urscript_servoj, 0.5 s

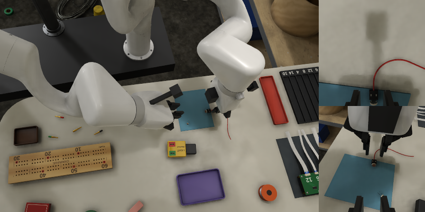R joints 46 44 17 75 41 28 -77, 430 362 107, -7 76 -64, 99 15 8, 20. L joints -44 -8 16 136 3 52 65, 420 514 55, 0 0 -100, 100 7 0, 27. Camera 658 223 814, -33 13 -93, 23 97 6
servoj([0.8019, 0.7641, 0.3026, 1.3082, 0.7172, 0.4926, -1.3476]) # right
rq_move(199) # right
servoj([-0.7664, -0.1406, 0.2878, 2.3757, 0.0535, 0.9063, 1.1311]) # left
rq_move(178) # left

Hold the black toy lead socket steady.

servoj([0.8135, 0.8648, 0.3517, 1.2208, 0.7864, 0.4234, -1.3275]) # right
servoj([-0.7667, -0.1434, 0.2881, 2.3795, 0.0539, 0.9016, 1.1342]) # left
